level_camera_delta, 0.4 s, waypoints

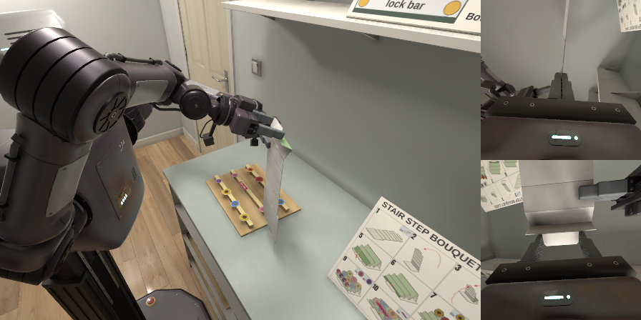R 73 325 582, 88 43 18, -20 0 98, 64. L 69 404 631, 20 0 -98, 98 3 20, 1. Base. Camera 787, -2 59 81, 100 4 0

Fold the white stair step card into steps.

R519514504494500533490 L500500500500500500499 B500500500
